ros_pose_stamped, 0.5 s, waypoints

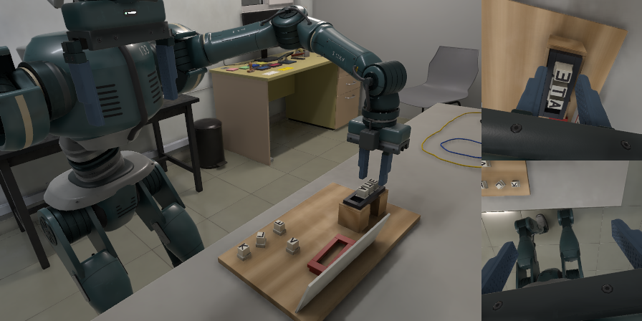R 381 -169 1154, 0 0 -100, 0 -100 0, 110. L 585 239 903, 0 -1 -100, 98 -20 0, 34. Base. Camera 754 -432 1266, -56 71 -43, 81 59 -7
right_pose: {position: {x: 0.3808, y: -0.1686, z: 1.1540}, orientation: {x: -1.000, y: 0.000, z: 0.000, w: 0.000}}
right_gripper: {position: 0.1100}
left_pose: {position: {x: 0.5852, y: 0.2392, z: 0.9028}, orientation: {x: 0.775, y: 0.632, z: -0.002, w: 0.004}}
left_gripper: {position: 0.0342}
base: {forward: 0.0000, left: 0.0000, turn_left: 0.000}

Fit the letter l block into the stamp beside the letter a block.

left_pose: {position: {x: 0.5289, y: 0.1523, z: 0.9193}, orientation: {x: 0.878, y: 0.479, z: -0.002, w: 0.004}}
